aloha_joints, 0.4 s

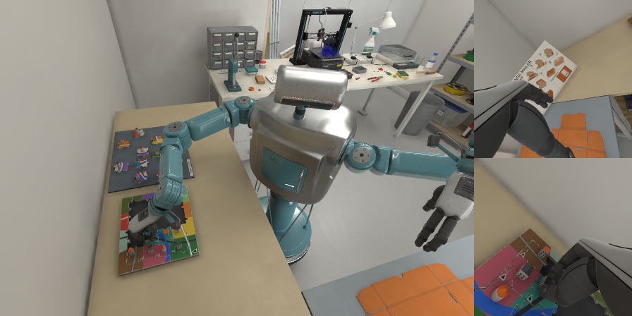R joints 97 29 -81 77 44 -90 85, 695 -226 831, 1 -2 -100, 79 -61 2, 4, tips 15 33 125, 16 58 126, 7 44 64. L joints 65 107 2 115 111 -96 25, 360 421 1127, 0 0 -100, -100 0 0, 96, tips 15 12 123, 21 -106 124, 4 -106 125. Torso joints 158. Base. Camera 863 223 1578, -62 -40 -68, -58 81 5
[1.132, 1.866, 0.043, 2.012, 1.945, -1.672, 0.435, 1.00, 0.015, 0.012, 0.123, 0.021, -0.106, 0.124, 0.004, -0.106, 0.125, 1.697, 0.498, -1.419, 1.353, 0.760, -1.570, 1.483, 0.04, 0.015, 0.033, 0.125, 0.016, 0.058, 0.126, 0.007, 0.044, 0.064, 0.158, 0.000, 0.000, 0.000]

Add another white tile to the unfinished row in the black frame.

[1.131, 1.867, 0.044, 2.011, 1.945, -1.672, 0.435, 1.00, 0.015, 0.012, 0.123, 0.021, -0.106, 0.124, 0.004, -0.106, 0.125, 1.696, 0.498, -1.419, 1.352, 0.760, -1.570, 1.483, 0.08, 0.015, 0.030, 0.125, 0.016, 0.061, 0.126, 0.007, 0.044, 0.064, 0.157, 0.000, 0.000, 0.000]
